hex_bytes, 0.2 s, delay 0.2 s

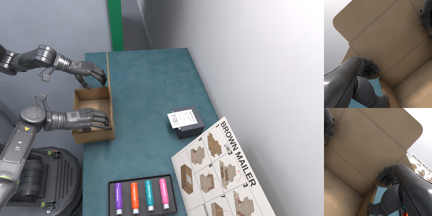R -190 702 446, 39 91 16, 85 -42 32, 57, tips 15 12 125, 21 84 125, 4 84 125, -13 85 122, -28 87 109. L -231 702 653, 42 91 1, -91 42 -1, 58, tips 15 -12 124, 21 -84 125, 4 -84 125, -12 -85 122, -28 -87 109. Base. Camera 1671, 7 79 61, 100 -9 0

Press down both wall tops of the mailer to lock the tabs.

8828057A88EF86B63B32D7ED83D80980080080080080080080080080080080080077B81776F77E8618BE3817FB7BA804800800800800800800800800800800800800800800800
